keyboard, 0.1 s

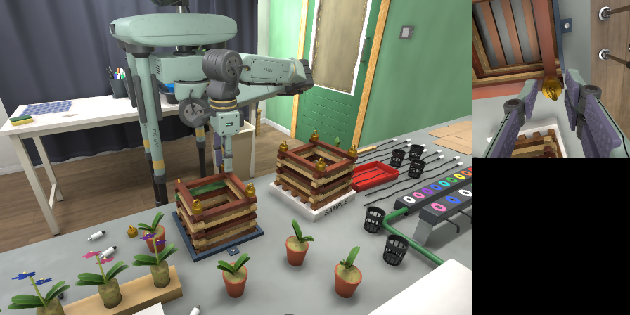R -32 331 616, 0 100 0, -34 0 94, 32. Base. Camera 471, -1 46 89, 100 1 0

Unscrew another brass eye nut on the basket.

> e12
